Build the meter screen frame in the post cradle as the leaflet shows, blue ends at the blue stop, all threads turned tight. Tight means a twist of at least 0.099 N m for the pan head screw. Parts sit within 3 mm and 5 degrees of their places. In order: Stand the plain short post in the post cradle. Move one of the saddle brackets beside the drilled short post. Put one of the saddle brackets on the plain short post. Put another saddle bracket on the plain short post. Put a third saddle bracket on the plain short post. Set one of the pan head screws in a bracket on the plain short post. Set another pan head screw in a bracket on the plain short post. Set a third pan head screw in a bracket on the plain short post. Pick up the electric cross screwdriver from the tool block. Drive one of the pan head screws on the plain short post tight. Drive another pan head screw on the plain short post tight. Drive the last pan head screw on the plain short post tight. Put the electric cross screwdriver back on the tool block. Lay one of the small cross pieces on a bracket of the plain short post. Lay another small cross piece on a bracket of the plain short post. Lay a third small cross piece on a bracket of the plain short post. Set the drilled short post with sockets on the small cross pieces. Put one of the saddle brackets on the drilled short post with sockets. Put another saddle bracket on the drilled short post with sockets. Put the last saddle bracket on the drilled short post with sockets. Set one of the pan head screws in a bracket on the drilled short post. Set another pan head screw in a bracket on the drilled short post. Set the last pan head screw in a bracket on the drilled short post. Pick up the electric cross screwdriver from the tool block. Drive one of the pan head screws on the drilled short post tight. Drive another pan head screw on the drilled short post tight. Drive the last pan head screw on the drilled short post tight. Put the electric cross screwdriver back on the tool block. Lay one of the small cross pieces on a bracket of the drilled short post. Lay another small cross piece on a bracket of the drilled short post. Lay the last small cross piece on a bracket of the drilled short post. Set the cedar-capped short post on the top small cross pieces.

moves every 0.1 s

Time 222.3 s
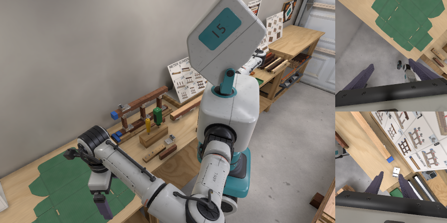C539 R600706602496600496507504600055e632636535 L453662337500600500498500600128e514611296

R538540525504506496500e496509505
R526544518503505497500e494509506
R513540511e494508505 Le500501500
R505532505502501499500
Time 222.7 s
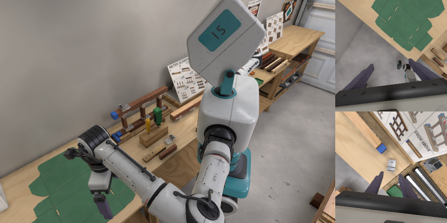C539 R611724608500600499513501599055e629640537 L453662337500600500498500600128e514611296

R500520502
R499511501
R499505500
hold
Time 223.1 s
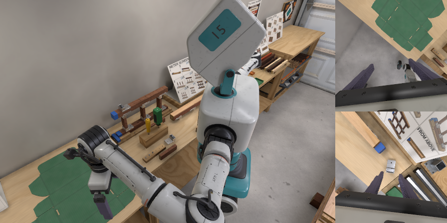C539 R610728608500600500514500599055e628641538 L453662337500600500498500600128e514611296

hold
hold
R501505500
R502511499
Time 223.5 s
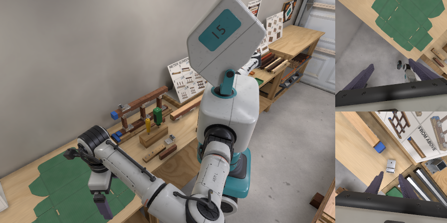C539 R611730608500600500514500599055e628641538 L453662337500600500498500600128e514611296

R502521498
R502530497
R502535498e493512504
R501536499e490513506
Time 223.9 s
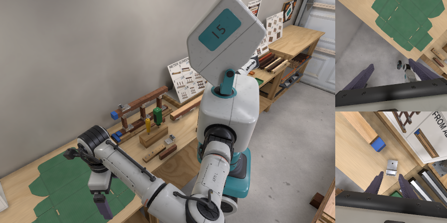C539 R612743607500600500514500599055e626644539 L453662337500600500498500600128e514611296

R500530500e489511507
R500522500
R500513500
R500506500
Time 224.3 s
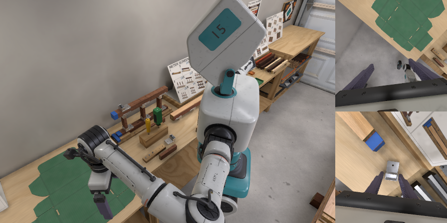C539 R612752607500600500514500599055e622648542 L453662337500600500498500600128e514611296

R500502500
R500501500
R500501500
hold
hold
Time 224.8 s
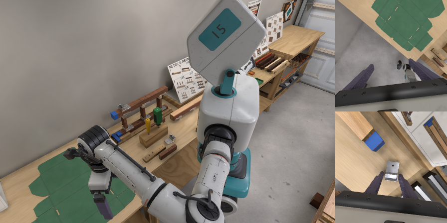C539 R612752607500600500514500599055e622648542 L453662337500600500498500600128e514611296

R500500500500500500460
R500500500500500500460
R500500500500500500460
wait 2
R501500500500500500460
R500499500500500500490
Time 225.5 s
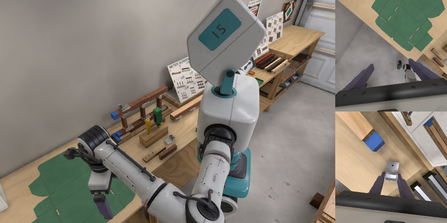C539 R612752607500600500513500599042e622648542 L453662337500600500498500600128e514611296

R500493500500500500490
R500484500500500500490
R499471499500499500500
R496458497499497500500e516486489
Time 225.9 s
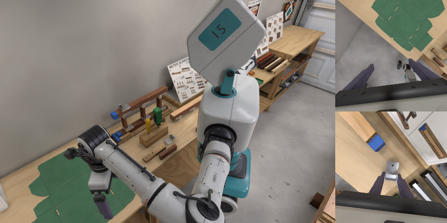C539 R611745607500600501513499599042e625645540 L453662337500600500498500600128e514611296

R492446494499492500500e518486488
R486440492500487500500e518484487
R478443487500480500500e514486490
R470449483499475500500e508489493 Le500499500
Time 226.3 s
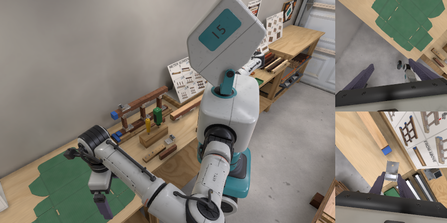C539 R605721604500600501494499600042e632639534 L453662337500600500498500600128e514611296

R464456480499471500500e503491497
R460463477499468500500e500494500
R458469475499467500500e498496501
R456473474499467501500e494500506
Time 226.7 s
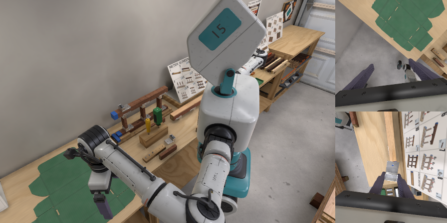C539 R591705596501600501455499589042e633635533 L453662337500600500498500600128e514611296

R454477473499466500500
R453479474499466500500
R453482473499467500500
R452483473499467501500
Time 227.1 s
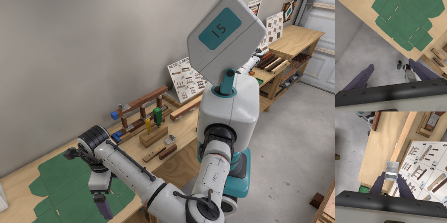C539 R571695585501600501417500556042e628635538 L453662337500600500498500600128e514611296

R452485473499466501500e476504517
R453486473499467500500e472505518
R452486473500467500500e468504519
R452487472500467500500
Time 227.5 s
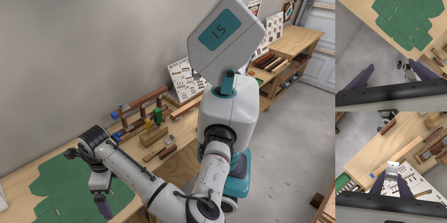C539 R550689573500600500400500509042e616636546 L453662337500600500498500600128e514611296

R452488472499467500500
R452490472499467500500
R451490473499467501500
R451490473500467501500
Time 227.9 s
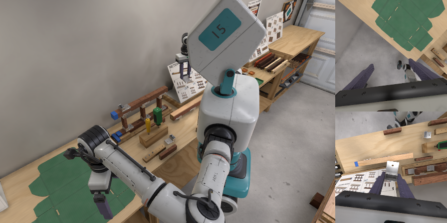C539 R526683560500600500412500453042e597637553 L453662337500600500498500600128e514611296

R452491473500467501500
R452492473500466500500
R452492472500466500500
R452493472500466501500
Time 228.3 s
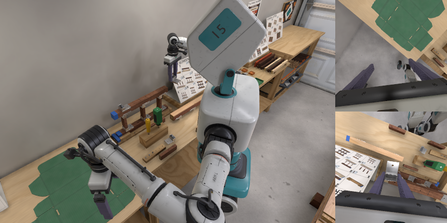C539 R505679548501600500447500415042e574637555 L453662337500600500498500600128e514611296

R452494473500466501500e452494492
R452495473500466501500e455487489
R452495473500466501500e455479485
R453496473500465501500e456485482
